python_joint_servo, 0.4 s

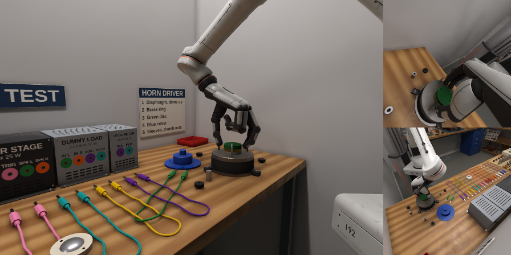R joints 49 33 88 -56 113 116, 314 -433 894, -1 0 -100, -95 30 1, 66, tips 22 23 177, 33 110 178, 9 110 178, -14 57 94, -31 56 85. Torso joints 465. Base. Camera 422 260 1038, 4 -99 -14, -100 -4 0
arm.servo_j([0.863, 0.573, 1.535, -0.969, 1.966, 2.027])
arm.gripper.move(0.066)
arm.move_thumb(0.022, 0.023, 0.177)
arm.move_index(0.033, 0.110, 0.178)
arm.move_middle(0.009, 0.110, 0.178)
arm.move_ring(-0.014, 0.057, 0.094)
arm.move_little(-0.031, 0.056, 0.085)
torso.move(0.465)
base.move(0.000, 0.000, 0.000)

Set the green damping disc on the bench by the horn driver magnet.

arm.servo_j([0.863, 0.573, 1.536, -0.968, 1.963, 2.028])
arm.gripper.move(0.055)
arm.move_thumb(0.022, 0.029, 0.177)
arm.move_index(0.033, 0.104, 0.178)
arm.move_middle(0.009, 0.102, 0.178)
arm.move_little(-0.030, 0.056, 0.085)
